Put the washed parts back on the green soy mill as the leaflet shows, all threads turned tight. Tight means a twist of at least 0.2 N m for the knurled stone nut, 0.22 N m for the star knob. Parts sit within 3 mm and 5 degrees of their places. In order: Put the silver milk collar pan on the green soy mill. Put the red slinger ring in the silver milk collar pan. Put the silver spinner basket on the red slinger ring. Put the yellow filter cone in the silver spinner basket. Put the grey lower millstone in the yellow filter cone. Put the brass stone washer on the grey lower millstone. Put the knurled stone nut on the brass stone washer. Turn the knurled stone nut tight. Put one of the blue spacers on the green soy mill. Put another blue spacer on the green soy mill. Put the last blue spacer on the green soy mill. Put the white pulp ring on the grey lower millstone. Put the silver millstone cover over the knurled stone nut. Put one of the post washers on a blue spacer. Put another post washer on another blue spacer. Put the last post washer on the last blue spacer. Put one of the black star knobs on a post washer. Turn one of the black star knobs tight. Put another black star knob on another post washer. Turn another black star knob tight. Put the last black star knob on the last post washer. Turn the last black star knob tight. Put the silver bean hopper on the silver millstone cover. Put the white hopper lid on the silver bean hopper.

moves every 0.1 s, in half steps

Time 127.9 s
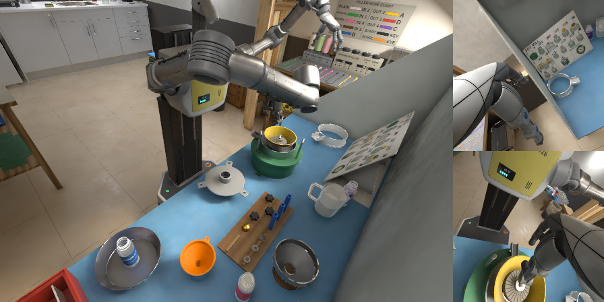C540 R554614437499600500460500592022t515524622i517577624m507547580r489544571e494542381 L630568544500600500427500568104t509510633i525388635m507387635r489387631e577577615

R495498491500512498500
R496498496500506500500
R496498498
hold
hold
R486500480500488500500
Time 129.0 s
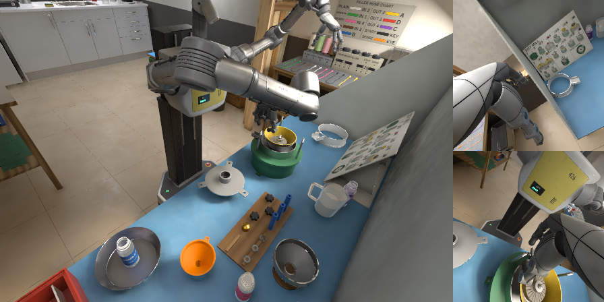C540 R544616419500600500434500575022t515524622i517577624m507547580r489544571e487545374 L630568544500600500427500568104t509510633i525388635m507387635r489387631e577577615

R446504408498442500500e477500487
R446504408498442502500
R444504407498442502500
R444504407498442502500
R444506407498440502500e463492488
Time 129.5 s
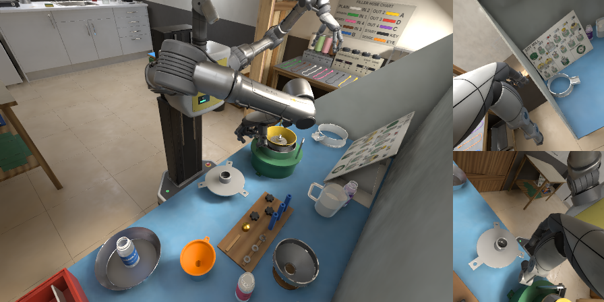C540 R529617394501600501405501530022t515524622i517577624m507547580r489544571e476545369 L630568544500600500427500568104t509510633i525388635m507387635r489387631e577577615

R444506407498440502500e460474498
R444504405498442502500e457460505
R446502408498442500500e451464503
R446502408498442500500e442478496
R444504405496442502500e435492489
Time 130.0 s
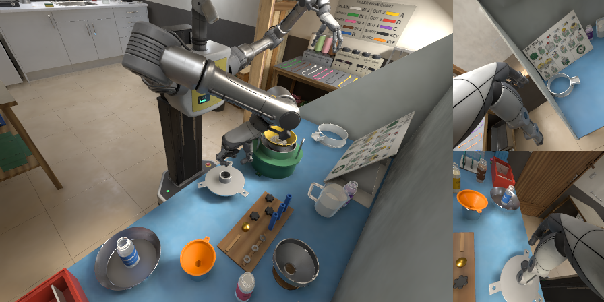C540 R515619369501600502403501476022t515524622i517577624m507547580r489544571e462538368 L630568545500600500427500568104t509510633i525388635m507387635r489387631e577577615

R444506405496442500500e427498488
R444504405498442500500e419500489
R444504407498442500500e414504493
R447504412498444500500e410514492
R454502423498452500500e418520493
